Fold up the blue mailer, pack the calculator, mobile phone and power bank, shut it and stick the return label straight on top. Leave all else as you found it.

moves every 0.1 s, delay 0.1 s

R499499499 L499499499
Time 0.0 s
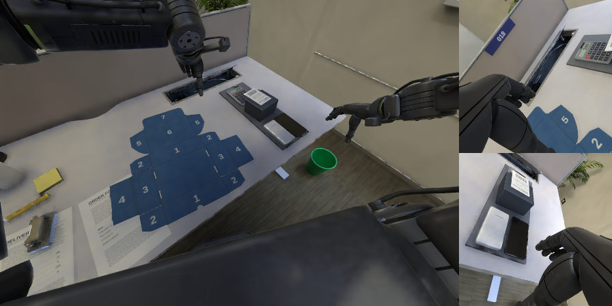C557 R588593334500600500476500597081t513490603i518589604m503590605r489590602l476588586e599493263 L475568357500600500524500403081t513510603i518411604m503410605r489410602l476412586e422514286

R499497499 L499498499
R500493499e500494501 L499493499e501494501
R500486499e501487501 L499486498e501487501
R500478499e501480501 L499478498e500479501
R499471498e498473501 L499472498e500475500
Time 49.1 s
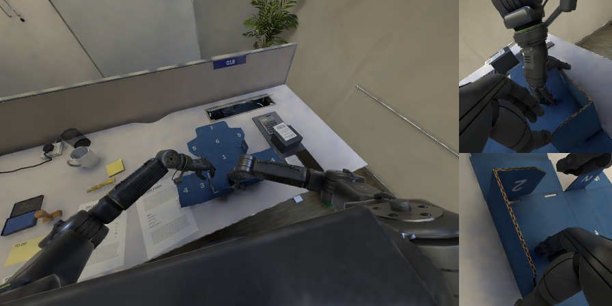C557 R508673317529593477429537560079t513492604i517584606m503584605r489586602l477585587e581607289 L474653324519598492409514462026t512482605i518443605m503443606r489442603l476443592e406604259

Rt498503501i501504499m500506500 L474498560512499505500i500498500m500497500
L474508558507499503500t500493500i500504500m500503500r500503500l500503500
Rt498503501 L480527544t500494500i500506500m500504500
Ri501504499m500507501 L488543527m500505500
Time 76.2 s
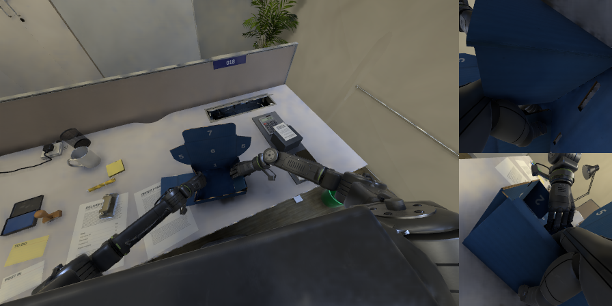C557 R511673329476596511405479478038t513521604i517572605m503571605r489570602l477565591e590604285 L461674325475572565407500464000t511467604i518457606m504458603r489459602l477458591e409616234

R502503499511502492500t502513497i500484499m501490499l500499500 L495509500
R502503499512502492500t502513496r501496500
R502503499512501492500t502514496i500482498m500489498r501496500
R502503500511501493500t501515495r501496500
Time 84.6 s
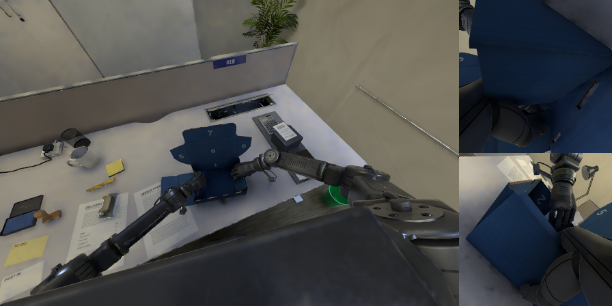C557 R511674328475596511405478478032t511522603i519567606m503566606r489565603l478561591e591599289 L461674324475572565407500464000t511467603i518457606m504457604r489459602l477458591e408616233

R501499500510502493500
R501499500511502493500
R502499499512502493500
R502499499512502494500e506490505
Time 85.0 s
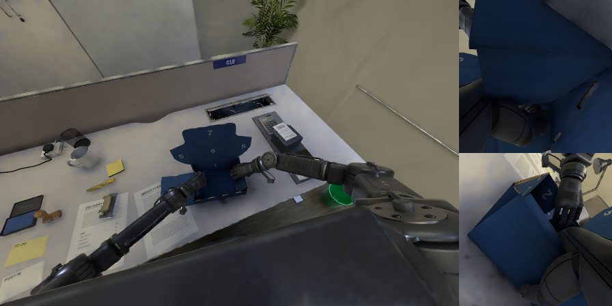C557 R511674328483596522403488477032t512522603i519567606m503566605r489564603l477559592e593597290 L461674324475572565407500464000t511467603i518457606m503457604r489459602l477458591e408616234

hold
R502499501505501497500
R502500501t502526490i499478495r501495499
hold
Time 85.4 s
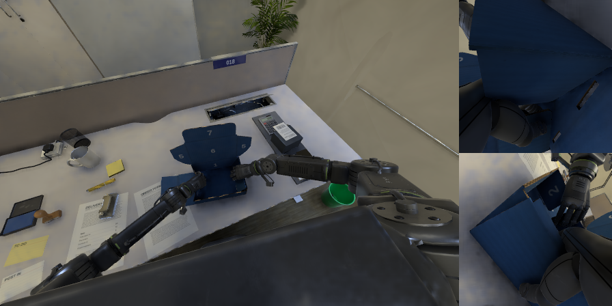C557 R511673328487594530403493477031t513522604i519567606m503565605r489563603l477558591e594595291 L461674324475572565407500464000t511467603i518457606m503457604r489459602l477458591e408616234

hold
hold
hold
R502501502505501498500t500522492i498482496m500490497r500496499
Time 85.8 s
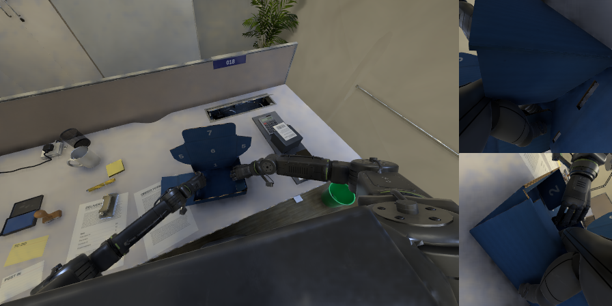C557 R511673328487594530403494478031t513522604i519566606m503565605r490562602l477558591e594595291 L461674324475572565407500464000t511467603i518457606m503457604r489459602l477458591e408616234

R501501502509501498500t499518494i498484497m500491498r500497499
R501502503512501498500t499515495i499485498
R501502503512501498500t499514496i499486498m500492498
R501505503509501498500t499512496i500487498r500499500
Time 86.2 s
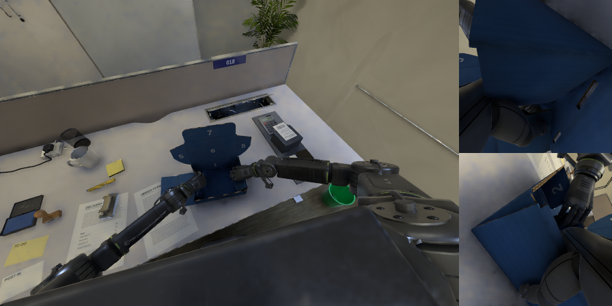C557 R511674329488591540403497478032t512521604i519567606m503565606r489561602l477558591e595596289 L461674325475572565407500464000t511467603i518457606m503457604r489459602l477458591e408616234

R501507503m500493498l500501500
R502510502t499511497i499488499
R502512502i499488499
R502513502t499510498
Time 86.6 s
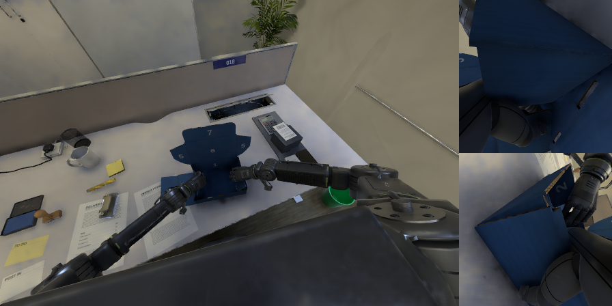C557 R511675329488589544403498478032t511521603i519566606m503565605r489562602l477559591e594598288 L461674325475572565407500464000t511467603i518457606m503457604r489459602l477458591e408616234

R502513502l500499500
R502513502500500498500t503509498i499489498m501493500r500498500
hold
hold
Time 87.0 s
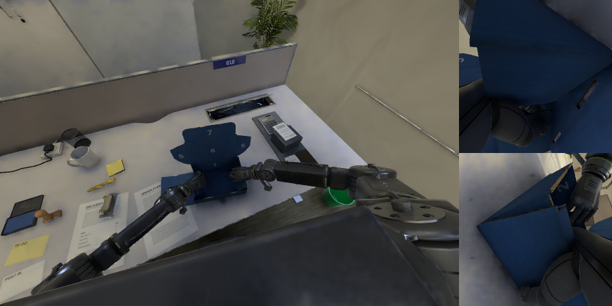C557 R511675330489589544403499477032t511520603i518565605m502565604r489562602l477558591e594598289 L461674325474572564407500464000t511467603i518457606m503457604r489459602l477458591e408616235

Rl500501500
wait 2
R503513502
R503514502
R503516502
R503517502
hold
R503517503
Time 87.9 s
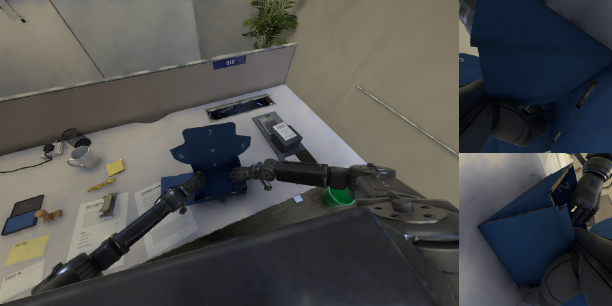C557 R511676330489589544403499477032t511520603i518564605m502565604r489562602l477559591e594598290 L461674325474572564407500464000t511467603i518457606m503457604r489459602l476458591e408616235

hold
hold
hold
R503514502495500502500t504518495i499487498m501491499r501497499l500499500
R504511502490499504500t505527490i499482496m501488498r501495499
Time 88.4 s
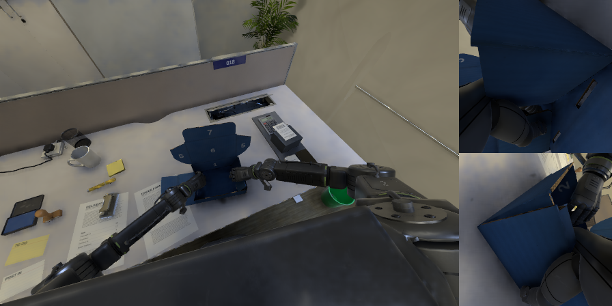C557 R511676330488590542403498477032t510520603i518563605m502565605r489562602l477559591e593597291 L461674326475572564407500464000t511467603i518457606m503457604r489459602l476458591e408616235

R505507504486499506500t505528490 L497505501
R506504504484499507500t506529489i499482495m502488498l500499500 L497504501
R505500503482498509500l500499500
R505497503481497511500 L498504502
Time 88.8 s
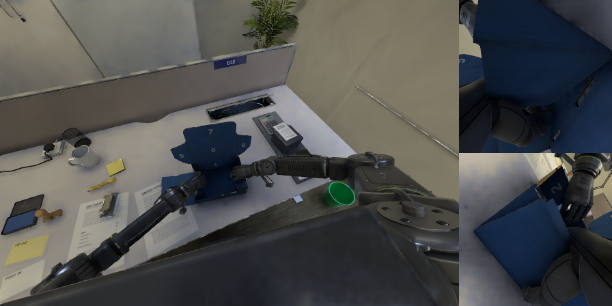C557 R512676330484595528403490478030t509522603i518564606m503565605r489562602l477559591e594593295 L461673325475572565407500464000t511467603i518457606m503457604r489459602l476458591e409616234

R505495502481497512500r500496500
R504493501483497511500
R502494500490499506500
R500495499498500500500
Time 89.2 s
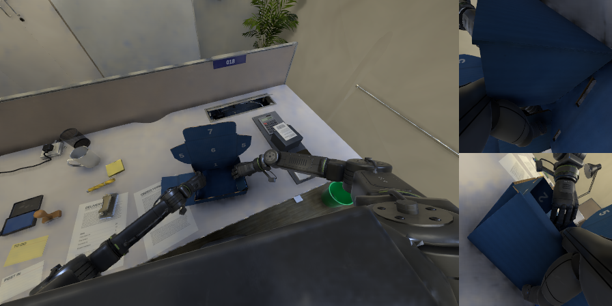C557 R512674328474596510405477478029t510522603i517564605m503564606r489563603l478560592e591597292 L461673324475572565407500464000t511467603i518457606m503457604r489459602l476458591e408615233

R499497499505501496500
R499498498508502493500r500494499l498497500e504487508
R500499498510502493500
R500499498511502493500
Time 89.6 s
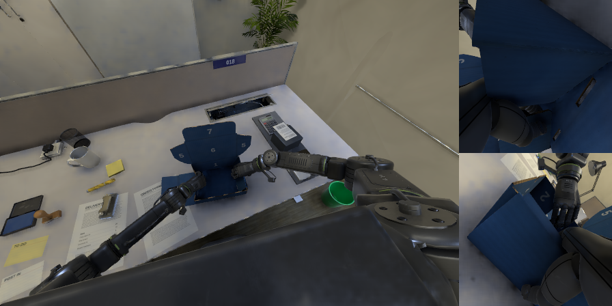C557 R512674328481597517404485478029t510522603i517564605m504563606r489562603l477559592e592593294 L461673324475571565407500464000t511467603i518457606m503457604r489459602l476458591e408616233

R500499499512502494500
R500499499512502494500
R500499499
Ll502501500
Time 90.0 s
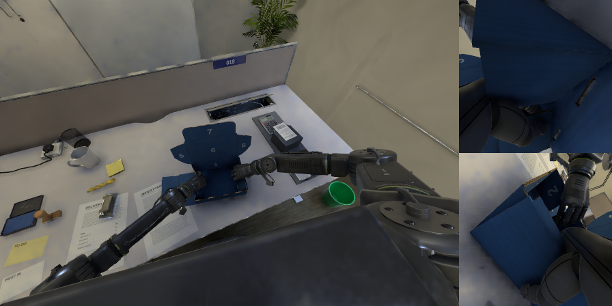C557 R512674328487595529403493478029t511522603i517563605m504563605r489561602l476557592e593590297 L461673324475571565407500464000t511467603i518457606m503457604r489459602l476458591e408616233

R500499500502500499500t503528489r501495499
hold
hold
Ri500482496
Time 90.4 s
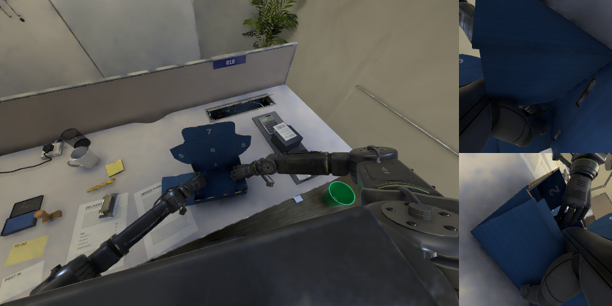C557 R512674328487594531403494478029t511521604i517563605m504562605r490560602l476557592e593589297 L461673324475571565407500464000t511467603i518457606m503457604r489459602l477458592e408616233

R501501501503501499500t501523492i500485497m500492497r500497499
R500501501506501498500t501519494i501487498m500493498l500501500 Li497519490l499501500
R499502501510501498500t500517495i500489498m499494498r500498499
R499502502512501498500t500515496i500490499
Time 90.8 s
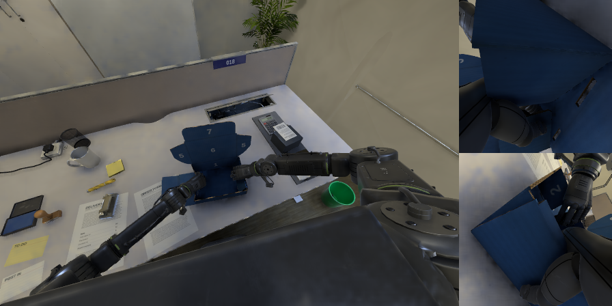C557 R511674328488593535403496478030t511520604i518563605m504562605r490559602l477558592e593590296 L461673324475571565407500464000t511467603i518457606m503457604r489459602l476458592e408616233

R500503502511501498500t499514496i500491499m500495499r500499500
R500505502m500496499r501500500 Lt506471484l501502499
R500508501504500498500
R500510501t499513497
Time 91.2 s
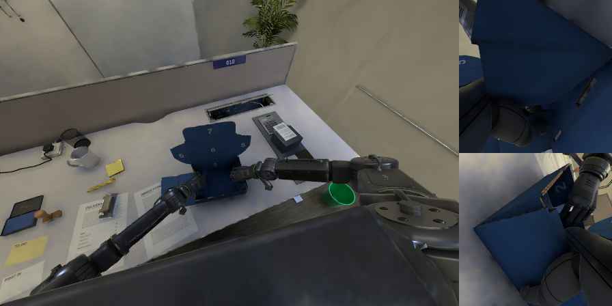C557 R511674329489589543402499478030t510521604i518564605m503562605r490559602l477558592e594594292 L461674325475571565407500464000t511467603i518457606m503457604r489459602l476459592e408616233

R500512501t499511497i500491499
R500513501r499500500
R500512501t504510498i499490499r499499500
Rm501495500
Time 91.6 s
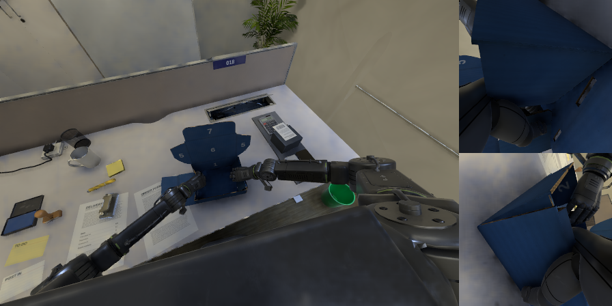C557 R511676330489589544403499477029t509521603i519563605m502562604r490560602l477558592e593594293 L461674325475571565407500464000t511467603i518457606m503457604r489459602l476459592e408616234

R501511501
Ri499492498
R501511501501501499500
hold
hold
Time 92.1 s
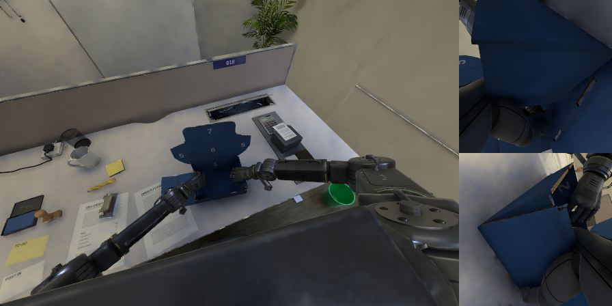C557 R511676329489589544403499478030t510520603i518562605m502563605r489560602l477558592e593594293 L461674325475571565407500464000t511467603i518457606m503457604r489459602l476459592e408616234

hold
R501512501
R501514501
R501515501
R501516502
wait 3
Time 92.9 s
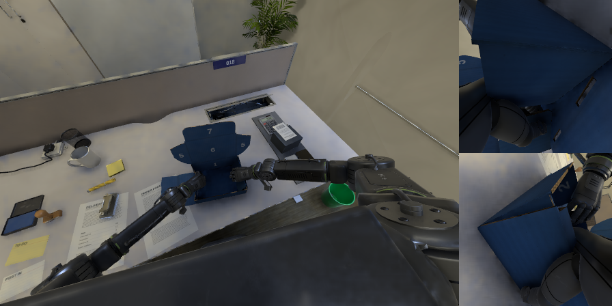C557 R511676330489590543403499478030t509520603i518562605m502562605r489560602l477558592e593594294 L460674325475571565407500464000t511467603i518457606m503457604r489459602l476459592e408616234

R502517502
Lt505471484i497519491l502502499
R502518502
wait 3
R500508501495501497500t502505499i500496500m501497500 Lt504475488i498516493m500504498
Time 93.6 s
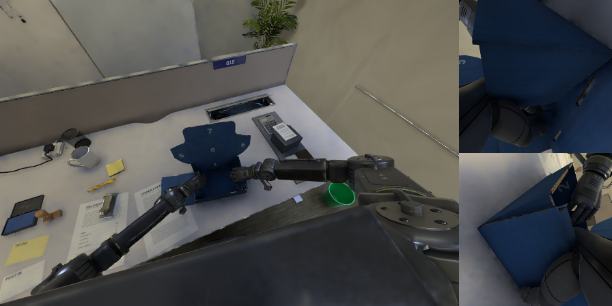C557 R511676330489590543403499478030t509520604i518562605m502563605r489560602l477558592e593594294 L460674325474571565407500464000t511467603i518457606m503457604r489459602l477459592e408616235

R500500501487501496500t500501500i501500500m500499500r500499500e491484522 Lt504478490i498514494m500503499l501501499
R499497502482501495500t500499500i500501500m500501500r500501500l500501500 Lt504481492i498513495r501504498
R499495503480501495500t500499500i501502500m500501500r500502500l500502500 Lt503482493i499511495m501502499l501501500
R498494501482500498500t500498500i500502500m500501500r500502500l500503500 L498505501t503483493i500510496l501500500
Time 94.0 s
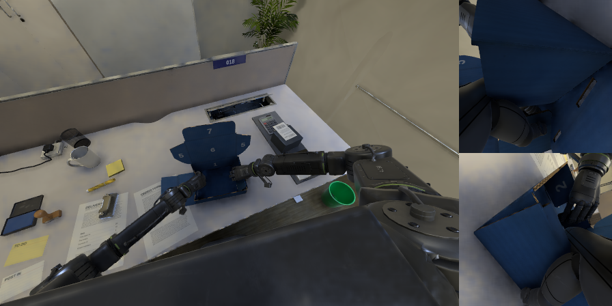C557 R511675328493596528402499478034t509518604i518565605m502565605r489562602l477559592e590588300 L461673324475572565407500464000t511468604i515457606m503457604r489459602l477459591e408616233

R498494500485500504500t500497500i500501500m500502500r500502500l500504500 L500506502t503484494m500501499
R498493499487500508500t500496500i500502500m500503500r500503500l500504500 L502508502t503485494l501501500
R498493499489500510500t501496500r500503500 L503509502t503486495i499510496r501503498l500501500
R498490499493500511500t501498500 L504509502l499500500
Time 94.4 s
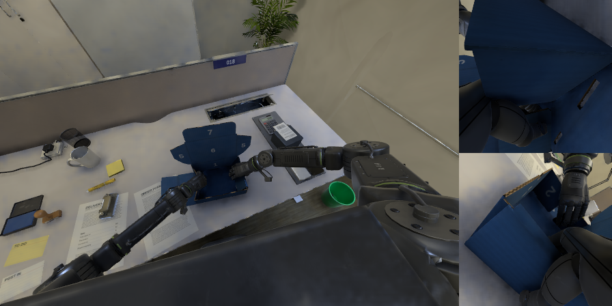C557 R510673328487598512403490479042t509514604i518569605m502568605r489565602l477563592e590589300 L462674325475571565407500464000t512467604i518456606m503457604r490459602l477459592e409616233

R498489499497500510500 L504509502t502487495r500502499
R499491500t500501500 Lm500501500r500501500
Rt500502500r500499500 Lr500499500l501500500
Rt500503500 Lr500499500l501500500
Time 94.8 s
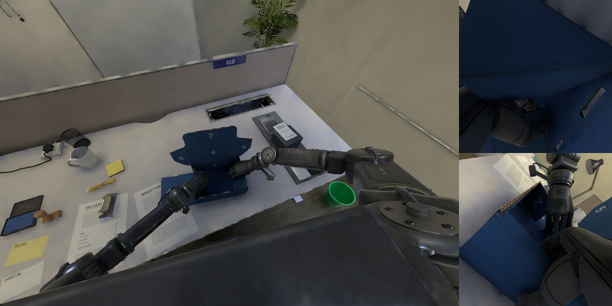C557 R510670328478597509404481479045t510511604i518569605m502569605r489566602l477564592e591591297 L463675326474571565407500464000t511468604i517455606m503457604r490460601l476459591e411617234

R499499499t500504500i500498500 L498506499502500500500
Rt499505500
Ri500497499
Rt499506499
hold
R500502500t503504500i500498500m501499500r501499500l500502500 Lt502479491i500516494m501503499r500501500
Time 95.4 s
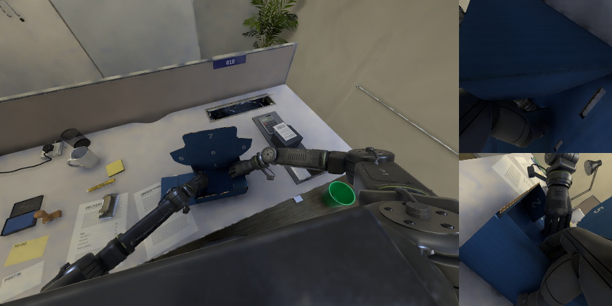C557 R510670328478597509404481479045t509512604i518568605m502569605r489565602l477564592e592591297 L463675326474571565407500463000t511468604i517455606m503457604r490460601l477459591e411617234

R500507500498499497500t504508500i500496501m501498500r501498500l500501500 Lt504471485i499521490m501505497r501502499
R500511500497499495500t504515498i500492500m501496499 L499505499t504471484l500501500
R500512500497499493500t503523495i499488499m501494499r500498500 L498503500i501521489
R501510500499500490500t503530491i499485497m501493498e489492514 L499502499i499520490r500501500
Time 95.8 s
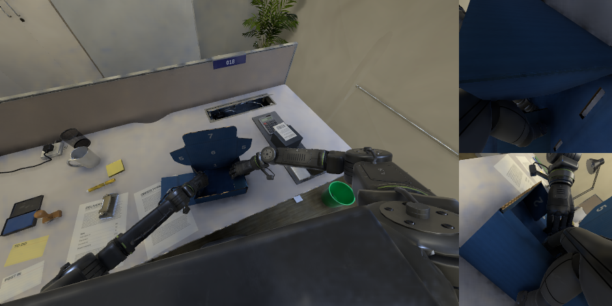C557 R510672328481598507404483479037t511516604i518565605m503566605r490564602l477565592e590591298 L463675326474571565407500463000t512467603i517456606m504458603r490460601l477459591e411617234

R501507499501500486500t503529491m500494499e488484521
R501504500502500487500t504528490i500486497m500492499r500498500l500498500
R501502500501500494500t503524491i500489497m500492499r500494500l500494500
R501501500499500502500t503522491i500490497m500493499r500493500l500493500
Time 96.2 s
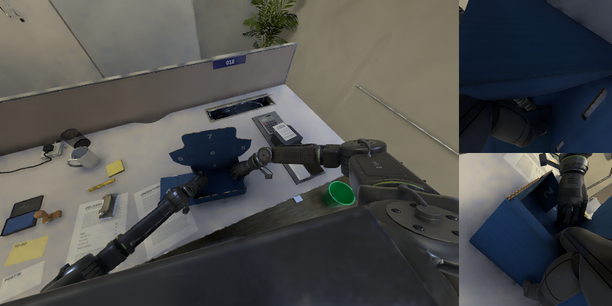C557 R512674328495600508402497479013t512530601i517552603m503558603r490562602l477564592e587587303 L463675326474571566407500463000t512467603i518456606m504458603r490461601l477460591e411617233

R502500499498500508500t502522491i500490497m500494499r500492500l500493500
R502500500498500512500t502521491i500489496m500496499r500494500l500494500
R502499500497500514500i499488496m500496499
R503498500498500514500t502520491i499487495m500495499r500497500l500497500
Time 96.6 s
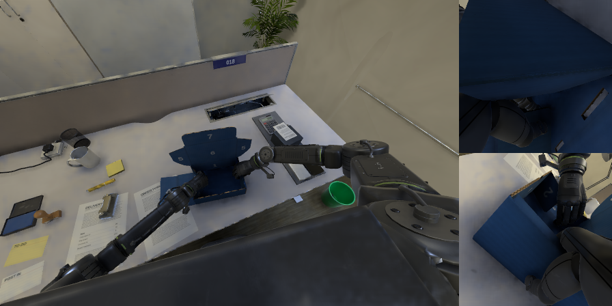C557 R513674329487599506403488479006t512534601i518551603m503552603r490553602l477555592e590590298 L463675326474571566407500463000t512467603i518456606m504458603r490461601l477460591e411617233

R503498500500501514500t502520491i499486495m500494498r500497500
R503498500503501511500
R502498500506502505500t502522490l501498500 L500503499
R500499500508503499500t501523489i500488495
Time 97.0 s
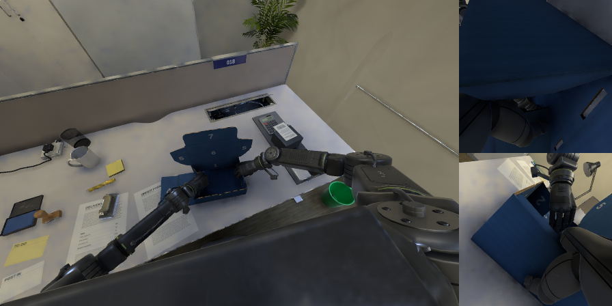C557 R514674328475597506405477478005t512532602i517549604m503551603r490551602l476556592e592593294 L463675326474571566407500463000t512466603i518456606m504457604r490460601l477460591e412617233

R499499499509503495500r500495498
R498499499511503494500t500521490
R498499499512502494500t499520491e502486509 Lt502472485r500502499
R498499498512502495500
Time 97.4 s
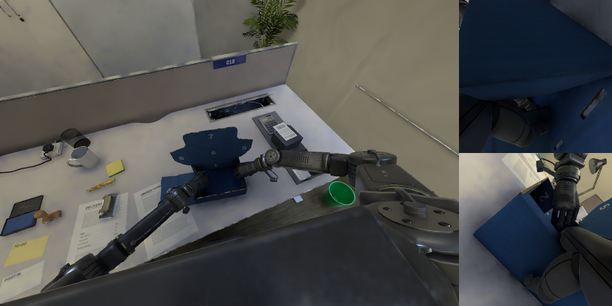C557 R514674329482597517403485479004t512534602i519550604m503551603r489551602l477554592e593590296 L463675326474571566407500463000t512466603i518456606m504457604r490460601l477460591e411617233

R498499498513502494500
R498499498511501496500
Rt499522490i498485494m501492497l500499500
hold
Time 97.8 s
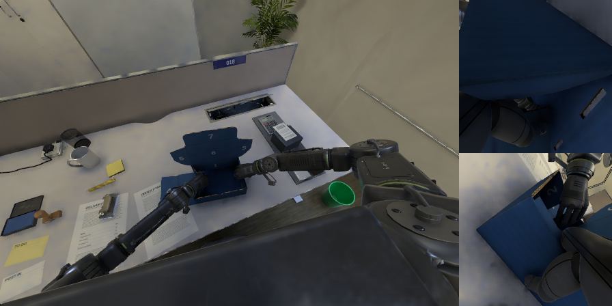C557 R514674329488595529402494479004t512534602i519550604m503551603r489551602l477553592e593584301 L463675326474571566407500463000t512466603i518456606m504457603r490460601l477460591e412617233

hold
hold
R499499500t498523488r501495498l500499500
R499499500501500500500t497520490i499488495 Lt501475487i498518492m500504498
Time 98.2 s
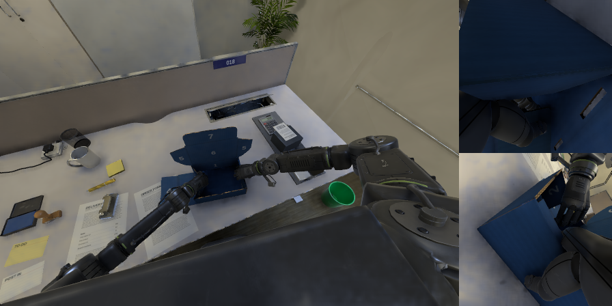C557 R514674328488595530402495479004t511533603i518549604m504550604r489551602l477552592e592584301 L463675326474571566407500463000t512467603i518456606m504458603r490460601l477460591e411617233

R498499499505500499500t496516492i499490496m500494497r501496498 L500501499t500479490i498516493
R497500499509501499500t496513494i500491497 L500500499t499482492i498514494m500502499
R497500500512501499500t497512495i500492497m500495498r501497499l500499500 Lt499484493i498513495r500501500
R498500500512501499500t498511496i500494498m500497498r500499500 Lt498485494
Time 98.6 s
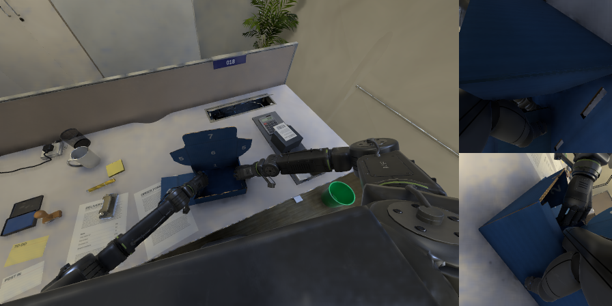C557 R513674328489592537402497479005t510532603i518548604m504549603r490550601l477552592e594587297 L463675325474571565407500463000t511467603i514455606m504457604r490461601l477460591e411617233

R500500501509501499500t498511496i500496499m500498499 Lt499486494i503515494m499501499
R500501501506501499500t499511496 L500500499t499486495i502514495m499501500
R500504501i500496499 Lt499486495
R500508500m500496498r500498499 Lt499486495m500499500
